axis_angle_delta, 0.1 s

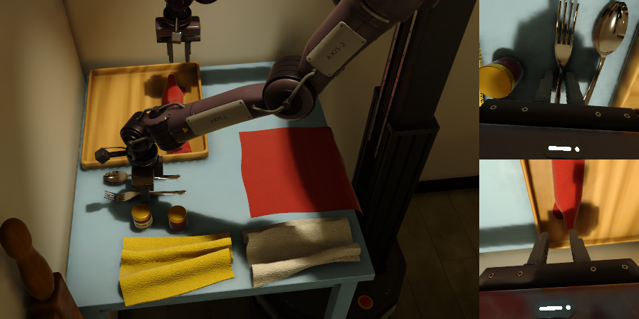R 428 -267 133, 5 -10 -99, 100 1 5, 32. L 536 91 16, 9 0 -100, 0 -100 0, 19. Base. Camera 405 903 1039, -8 -65 -75, -99 12 0

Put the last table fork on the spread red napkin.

right position: 0.0 0.0 0.0
left position: 0.0 0.0 0.0; gripper: 1.6
base: 0.0 0.0 0.0
